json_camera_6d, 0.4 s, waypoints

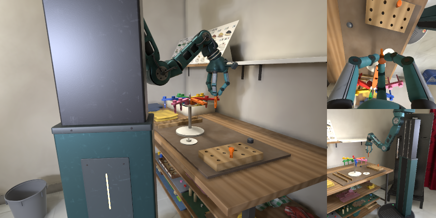R 242 -75 862, 2 98 21, -100 3 -5, 14, tips 0 -14 151, 14 8 151, -14 8 151. Base. Camera 401, -3 -98 -21
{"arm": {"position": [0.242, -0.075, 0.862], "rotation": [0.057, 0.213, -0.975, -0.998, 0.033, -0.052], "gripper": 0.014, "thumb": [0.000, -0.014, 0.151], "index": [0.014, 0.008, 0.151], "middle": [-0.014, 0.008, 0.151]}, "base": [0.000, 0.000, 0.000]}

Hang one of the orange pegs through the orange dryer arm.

{"arm": {"position": [0.198, -0.131, 0.950], "rotation": [0.237, 0.229, -0.944, -0.971, 0.073, -0.227], "gripper": 0.001, "thumb": [0.000, 0.001, 0.143], "index": [-0.005, -0.003, 0.139], "middle": [0.005, -0.003, 0.139]}, "base": [0.000, 0.000, 0.000]}
